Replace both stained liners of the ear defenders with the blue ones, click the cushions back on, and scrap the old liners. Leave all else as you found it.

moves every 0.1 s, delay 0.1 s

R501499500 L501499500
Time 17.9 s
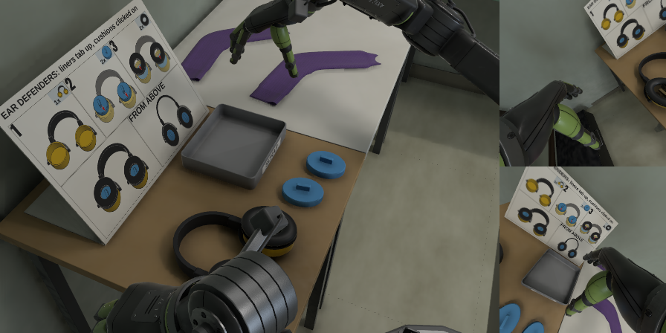C546 R508630440499600500409499541096t515488623i521606624m504606625r487607622l472604602e589623460 L477634308501600500591499459096t515512623i521394624m504394625r487393622l472396602e522644259

B500500494
B501500480
L502498501 B502500462
B503500449
B504500442
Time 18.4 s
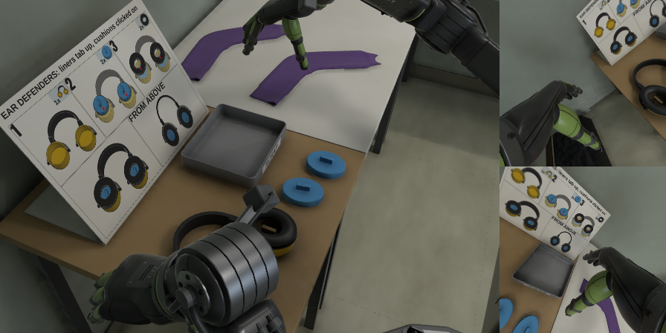C546 R520630454499600500414499552096t515488623i521606624m504606625r487607622l472604602e600622463 L473634327501600500586499448096t515512623i521394624m504394625r487393622l472396602e513644270

B504500442
R502499500 B503500450
B501500465
B500500483
hold
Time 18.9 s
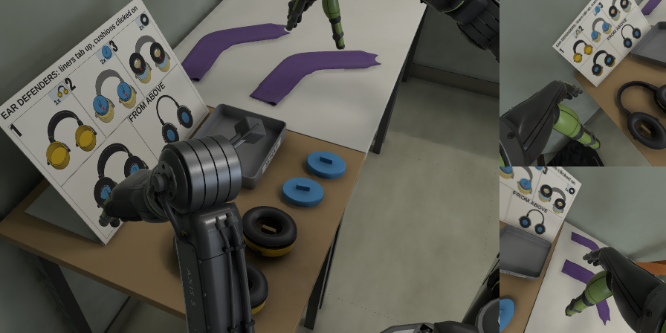C546 R535630468499600500422499563096t515488623i521606624m504606625r487607622l472604602e619623466 L471634348501600499578499437096t515512623i521394624m504394625r487393622l472396602e502644289

hold
hold
hold
hold
hold
R497500495495505502500t500509501i500491501m500491500r500491500l500493504 L507504501500508500500e503500489
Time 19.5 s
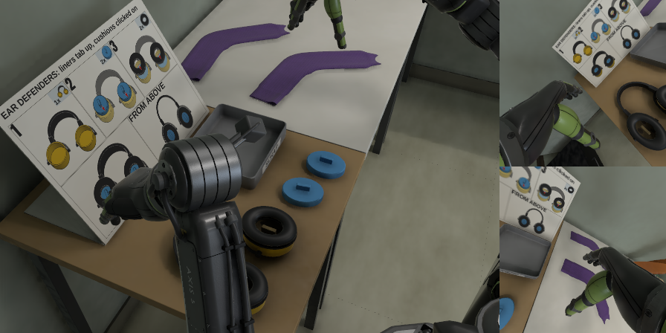C546 R535630468499600500422499563096t515488623i521606624m504606625r487607622l472604602e618623465 L471634348501600500578499437096t515512623i521394624m504394625r487393622l472396602e502644288

R491502489489511505500t500511501i500488501m500488500r500488500l500491505 L513511502500517501500e507498476
R484505482482517508500t500512501i500486501m500488500r500488500l501491504 L518518503500525500500e509503473
R479507476476523511500t500512500i500489500m500488500r500488500l501490504 L522523504500532500500e509509478
R477508474473527512500t500512500i500488500m500488500r500488500l500492503 L524525505500535500500e508514484
R477506474472528511500t500512500i500489500m500488500r500488500l500485502 L525525506500536500500
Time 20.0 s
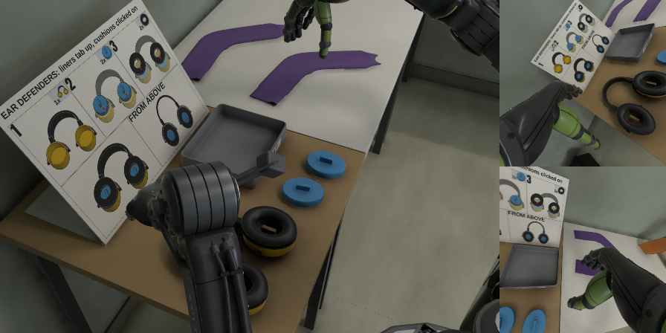C546 R526633457482594472443513581071t515504624i521588626m504590625r488590622l473592608e612627463 L479643350500600499545499411096t515512623i521394624m504394625r487393622l472396602e506647277

R479506476472527509500t500512500i500489500m500488500r500488500l500487501 L525524506500536500500
R481505479472527507500t500511500i500488500m500488500r500488500l500490499 L525524505501535500500
R484505480473526505500t500510500i500488500m500488500r500488500l500491499 L524524505501535500500
R485504481474525504500t500509500i500487500m500488500r500488500l500490500 L523523505500533500500
R486505482474526502500t500509500i500487500m500488500r500488500l500488500 L519518504500526500500
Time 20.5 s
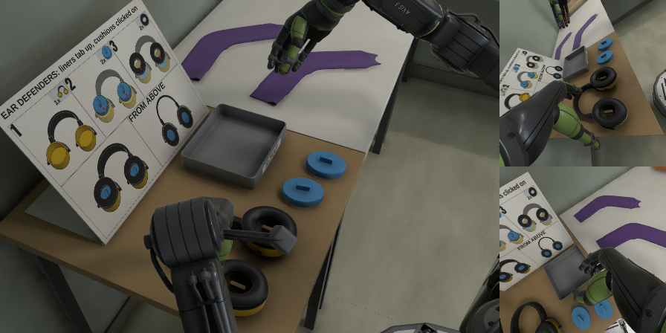C546 R513635444448567446483553583036t515520624i521570626m504571625r488572622l472574609e604635459 L492657353499600500479500402096t515512623i521394624m504394625r487393622l472396602e508655277

R487506482473527501500t500510500i500493500m500489500r500489500l500489500 L513512503500518500500
R487507480471528500500t500511500i500494500m500494500r500494500l500495500 L507506501499510499500
R488508480469530498500t500503499i500496499m500499499r500496500l500496500
R489509480467532495500t501515495i500489497m500495498 L501498500500500500500
R491511478465534493500t500505499i500496499m500498500e489509491
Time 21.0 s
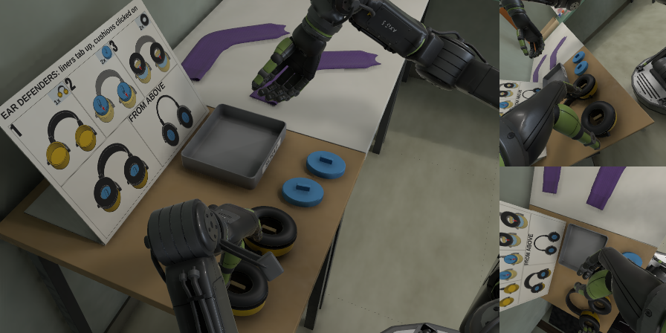C546 R504639433420539453520589540012t515532624i521558625m504560625r488559622l472562609e597643454 L496662354500600500457500410096t515512623i521394624m504394625r487393622l472396602e507657279

R493512477465534490500t501516495i499492497m500495499e495503495
R496513478466533488500t503523490i499489495m500494497e493506493
R497513478467532487500t500498501i500502501m500499500e490510490
R499513477469530485500t500491504i500506502m500503502e489512488
R501510477472527485500t500490504i500505501e488511487
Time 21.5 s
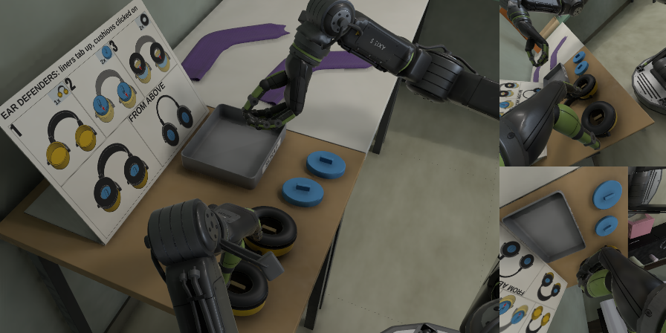C546 R500646422409538485540583461000t515544621i521554625m504554624r488559622l472561609e593647449 L496662354500600500457500410096t515512623i521394624m504394625r487393622l472396602e508657279

R502510479474524485500m500503501
R503508480477522486500
R503506481479520486500
R504504481480518486500
R504502480481517486500
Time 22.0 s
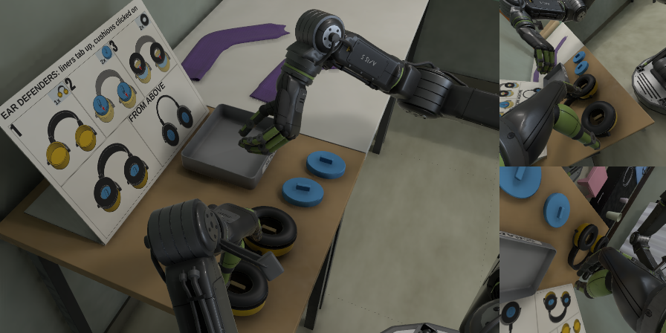C546 R501652411420560501531542415008t515535625i521558625m504558625r488559622l472561609e589652444 L496662354500600500457500410096t515512623i521394624m504394625r487393622l472396602e507657279

R505499480481516485500
R506498479480516484500
R506502477479518481500
R506505474478519479500
R507506472476520476500e498508494
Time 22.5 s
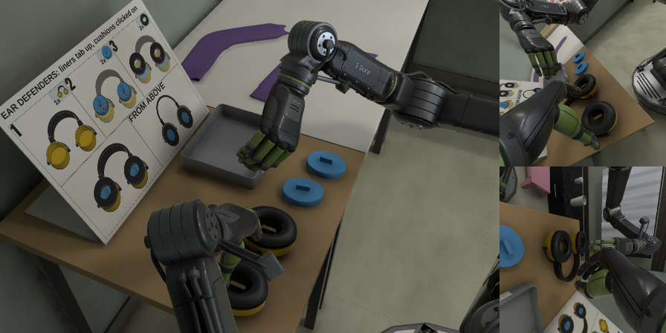C546 R504654399444583496507499400008t515535625i521559625m504558625r488559622l472561609e585655439 L496662354500600500457500410096t515512623i521394624m504394625r487393622l472396602e507657279

R508505471475520474500e500508496
R508502473476519474500e501505499
R508500475478517476500e501506499
R506507483485511484500
R504515491492506492500
